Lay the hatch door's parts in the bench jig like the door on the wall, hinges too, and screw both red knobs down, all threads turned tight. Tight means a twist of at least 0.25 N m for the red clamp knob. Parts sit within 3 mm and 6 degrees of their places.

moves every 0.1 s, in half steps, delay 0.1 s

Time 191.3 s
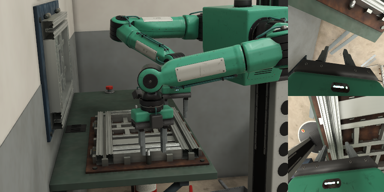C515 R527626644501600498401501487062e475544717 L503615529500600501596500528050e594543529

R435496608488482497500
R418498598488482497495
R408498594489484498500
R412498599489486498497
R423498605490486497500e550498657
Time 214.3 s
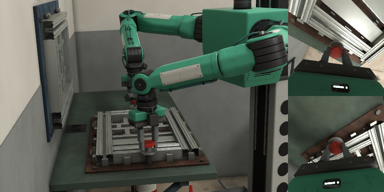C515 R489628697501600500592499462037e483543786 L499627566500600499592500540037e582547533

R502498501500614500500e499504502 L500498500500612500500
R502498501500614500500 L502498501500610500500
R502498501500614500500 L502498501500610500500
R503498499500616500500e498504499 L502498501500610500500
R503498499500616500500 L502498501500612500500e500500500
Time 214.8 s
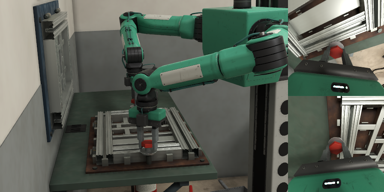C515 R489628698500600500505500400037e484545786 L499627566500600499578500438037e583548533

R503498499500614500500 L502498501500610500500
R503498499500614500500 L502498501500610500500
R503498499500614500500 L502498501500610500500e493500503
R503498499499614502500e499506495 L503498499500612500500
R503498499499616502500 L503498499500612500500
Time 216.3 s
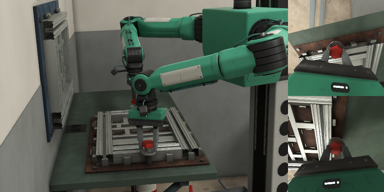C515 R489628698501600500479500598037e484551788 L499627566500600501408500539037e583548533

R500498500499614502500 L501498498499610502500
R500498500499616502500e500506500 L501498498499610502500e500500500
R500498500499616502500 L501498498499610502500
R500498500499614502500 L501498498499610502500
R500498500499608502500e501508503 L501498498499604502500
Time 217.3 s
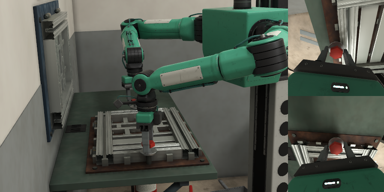C515 R489628698500600500594500534051e485554789 L499627566500600500521500598051e583549532

R503498499502492501500 L503498499500492500500
R502498501502454501500 L503498499500456500500e493496503
R502498501500414500500 L502498501502414501500
R502498501500392500500e498490496 L501498503502392501500
R502498501500388500500 L502498501500388500500
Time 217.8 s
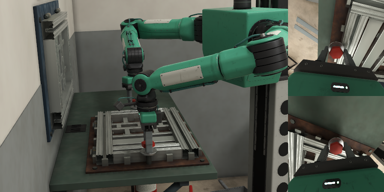C515 R489628698500600500566500575051e484553788 L499627566500600500471500596051e583549532

R502498501500388500500 L502498501500388500500e493496503
R502500501500388500500 L502498501500388500500
R502498501500388500500e495492492 L502498501500388500500
R503498499502388501500 L502500501500388500500
R501498498502388501500e495488492 L502500501502388501500
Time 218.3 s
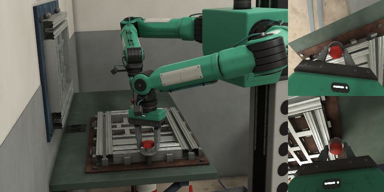C515 R489628698500600500482500598051e484552788 L499627566500600500407500537051e583548533

R502500501500388500500 L502500501502388501500
R502498501500388500500 L503496499500388500500
R502498501500388500500e497490493 L502496501500388500500e496504502
R502498501502386501500 L502498501499388502500
R500498500502388501500 L502498501500388500500e493496503
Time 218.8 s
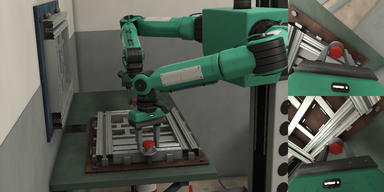C515 R489628698500600500407501537051e484550787 L499627566500600500419500441051e583549532

R502498501500388500500 L503498499502388501500
R502498501500388500500e498492499 L500498500502386501500
R502498501500388500500 L502500501500386500500
R503498499502388501500 L502498501500388500500
R502500501502388501500e497492493 L502498501500388500500e497498501
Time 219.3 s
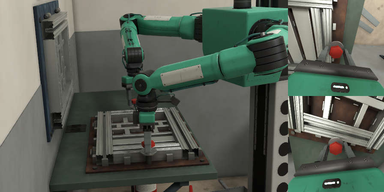C515 R489628697500600500425500434051e484548787 L499627566499600500517500401051e583548532

R502498501500388500500 L502498501500388500500
R502496501500388500500 L502498501500388500500
R502498501500386500500e498492496 L502498501500388500500e496500502
R502498501500388500500 L503498499500388500500
R502498501500388500500 L502498501500388500500
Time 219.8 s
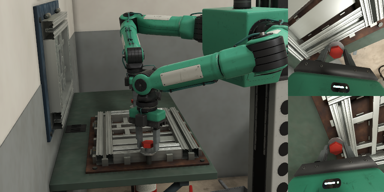C515 R489628698500600500516500401051e483545786 L499627566500600499592500461051e583548533

R502500501500388500500e499492495 L502498501502386501500e495498501
R502500501500394500500 L502498501502394501500
R502498501500432500500 L502498501500432500500
R503498499500474500495 L502498501500474500495
hold
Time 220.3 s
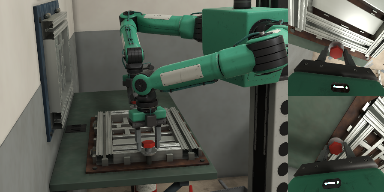C515 R489628698501600500576500435051e483544786 L499627566500600500595500531051e582547533

R502498501500500500495 L502498501500500500495
hold
R502498501499500502495 L502498501500502500495
hold
R502498501500500500495 L500498500500500500495
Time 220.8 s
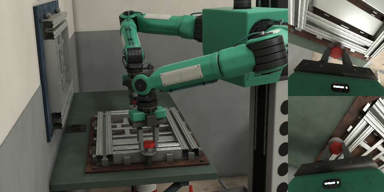C515 R489628698500600500577500436038e483544786 L499627566500600500595500530038e582547533

hold
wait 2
R503498499500546500500 L502498501500546500500
R503498499499590497500e499504495 L502498501500590500500
R503498499499610497500 L502498501498610499500
R503498499498612499500 L502498501498612499500e493496503
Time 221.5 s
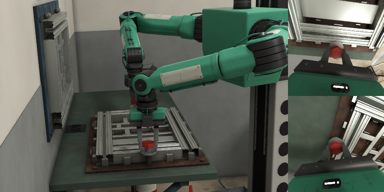C515 R489628698501600500536500407038e483545786 L499627566500600500598500481037e583548533

R503498499500612500500 L502498501500614500500
R503498499500614500500e498506499 L502498501500614500500
R503498499500614500500 L502498501500612500500
R503498499500612500500 L502498501500612500500
R503498499500612500500e499506502 L502498501500612500500
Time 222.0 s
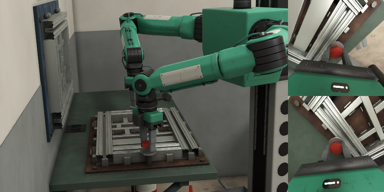C515 R489628698501600500448501414038e484546786 L499627566500600500545500411037e583548533

R503498499500612500500 L502498501500612500500
R503498499500612500500 L503498499500612500500
R503498499500612500500e498504499 L503498499500614500500e496498502
R501498498500612500500 L503498499500612500500
R501498498500612500500 L503498499500612500500
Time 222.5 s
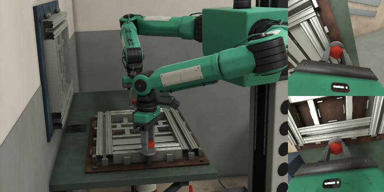C515 R489628698501600500400501497038e484548787 L499627566500600500449500414037e583548532

R501498498500612500500e499506502 L501498498499614502500
R501498498500612500500 L501498498499612502500
R501498498500614500500 L501498498499612502500
R501498498500614500500e500508500 L501498498499612502500e493498503
R501498498500612500500 L501498498499614502500
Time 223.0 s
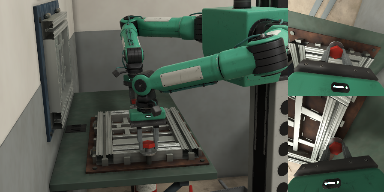C515 R489628698501600500445500583038e484550788 L499627566500600500400500498037e583549532

R500498500500612500500 L501498498499612502500
R500498500500612500500e500510500 L501498498500612500500
R500498500500612500500 L501498498500614500500
R500498500500612500500e499506497 L501498498500614500500
R500498500500614500500 L501498498500612500500
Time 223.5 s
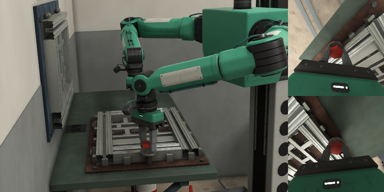C515 R489628698501600500540500592038e484552788 L499627566501600500445500584037e582549533

R502498501500614500500e499504497 L501498498500612500500
R502498501500606500500 L501498498500606500500e493498503
R502498501500568500500 L501498498500568500500
R502498501500526500514 L500498500500528500514
hold
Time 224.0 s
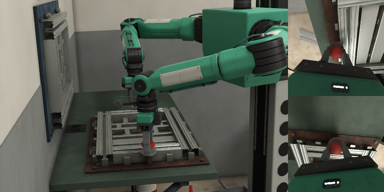C515 R489629698500600500594500535039e484553788 L499627566501600500522500598037e582549533

L502498501
hold
R503500499500492500500 L503498502500492500500
R503500499500456500500 L502498501500454500500
R502498501500416500500 L502498501500414500500
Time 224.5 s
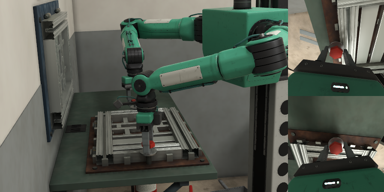C515 R489629697501600500589499546052e484554788 L499627566501600500510500599051e582549533

R502498501500392500500e497490493 L502498501499392502500
R502498501500388500500 L502498501499388502500
R502498501500388500500 L503498499500388500500e493496503
R502498501500388500500 L503498499502388501500
R500498500500388500500e497494498 L502496501502388501500
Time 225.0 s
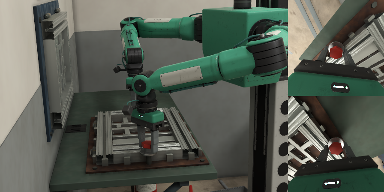C515 R489629698501600500511500599052e484552788 L499627566500600500423500563051e583548533

R503498499500388500500 L502498501500388500500
R503498499500388500500e497488493 L500498500500388500500
R502500501500388500500 L502500501500388500500
R502498501500388500500 L502498501500388500500e493498503
R502498501500388500500 L502498501499388502500
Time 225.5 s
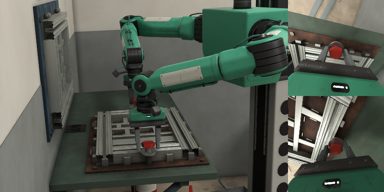C515 R489629698501600500422501563052e484550787 L499628566500600500405500469051e583549533

R502498501500386500500e497490493 L502496501499386502500
R502498501500386500500 L503498502500386500500
R500498500500388500500 L502498501500388500500
R502500501500388500500e498494496 L502500501500388500500e493496503
R502500501499388502500 L502498501500388500500
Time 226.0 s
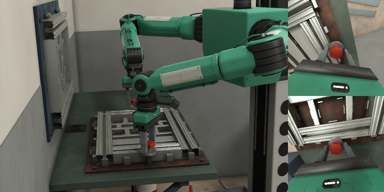C515 R489629697501600500403501477052e484548787 L499627566500600500466500406051e583549533

R502498501499388502500 L502498501500388500500
R502498501500388500500e498490496 L502498501499388502500
R502498501500388500500 L501498498499388502500
R502498501500388500500 L503498499500388500500e493496503
R502498501500388500500 L502498501500388500500
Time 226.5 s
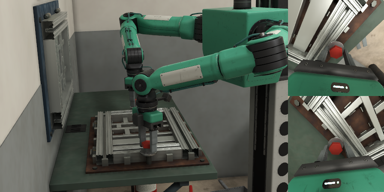C515 R489629698501600500467500406052e484546786 L499627566500600499561500421051e582548533

R502498501500388500500e498494496 L501498503500388500500
R502498501500388500500 L502498501500386500500
R503498499500388500500e497492493 L503498499500388500500
R502498501500394500500 L503498499500394500500
R502498501499432502500 L502498501500432500500
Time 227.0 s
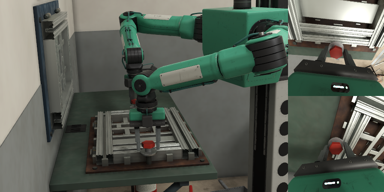C515 R489629698501600501569500427052e483544786 L499627566500600500598500518051e582548533

R502498501497474501495 L502498501499474502495
R502498501498496499500
R500498500500500500495 L502498501500500500495
hold
R503500499500500500495 L502498501500500500495
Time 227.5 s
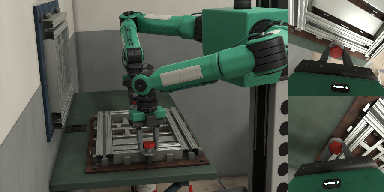C515 R489628698501600500577499436041e483545786 L499627566500600499595500530041e582548533

hold
R502500501500500500495 L502498501500500500495
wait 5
L501498503
hold
hold
R503498502500546500500e498498496 L501498503500546500500e495496504
R503498502500590500500 L500498504500590500500
R503498502500610500500 L500498504500612500500
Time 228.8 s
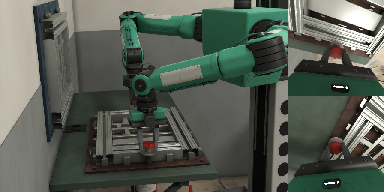C515 R489629698501600500554499416038e484545786 L499627566500600499600500500037e582547533

R504498500500612500500e498506499 L501498503500612500500
R504498500500614500500 L501498503500612500500
R504498500500614500500 L501498503500614500500
R504498500500614500500e498506496 L501498503500614500500e492500505
R504498500500614500500 L501498503500614500500
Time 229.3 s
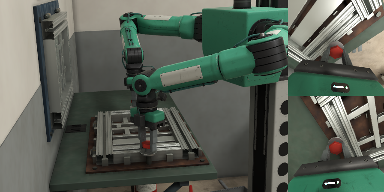C515 R489629698500600500467500405038e484546787 L499627566500600500562500421037e583548533

R503498499500614500500 L501498503500612500500
R504498498500614500500e497506493 L501498503500612500500
R504500498500612500500 L501498503500614500500
R504500498498612499500 L501498503500614500500e493500503
R504500498498614499500 L501498503500614500500
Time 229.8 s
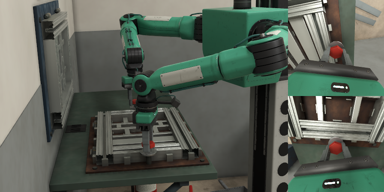C515 R489629698500600500401501487038e484548787 L499627566500600500457500410037e583549533

R503500499498614499500e500504500 L501498503500612500500
R501500498498612499500 L501498503500612500500
R501500498500614500500 L501498503500614500500
R501500498500614500500 L501498503500612500500
R501500498500614500500e498508499 L501498503500612500500e493500503
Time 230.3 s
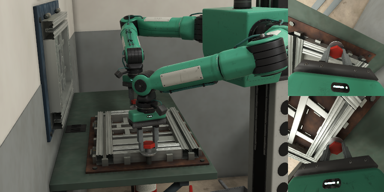C515 R489629698501600500429500570038e484550787 L499628566500600500402500478037e582549533

R501500498500612500500 L499498502500612500500
R501500498500612500500 L499498502500614500500
R500500500500612500500e500508500 L499498502500614500500e493502503
R500500500500612500500 L499498502500612500500
R500500500500612500500 L499498502500612500500
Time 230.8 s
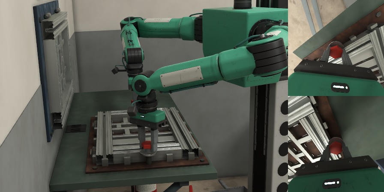C515 R489629698501600500521500598038e484552788 L499628566500600500429500571037e582549533

R500500500500614500500e498506499 L499498502500612500500e495502501
R500500500500614500500 L499498502500614500500
R502500501500606500500 L499498502500606500500
R502500501500568500500 L499498502500568500500
R502500501500526500514 L499498502500528500514
